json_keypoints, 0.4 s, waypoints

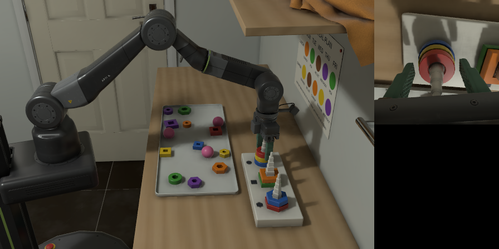R 704 -249 879, 0 0 -100, -10 -99 0, 65. Base. Camera 154 -1232 1619, 25 83 -50, 95 -30 -3
{"arm": {"points": [704.3, -249.2, 999.2, 708.7, -206.6, 879.3, 699.8, -291.5, 879.2]}, "base": [0.0, 0.0, 0.000]}

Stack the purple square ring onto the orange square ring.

{"arm": {"points": [699.4, -239.8, 1054.4, 703.8, -197.2, 934.4, 694.8, -282.1, 934.3]}}
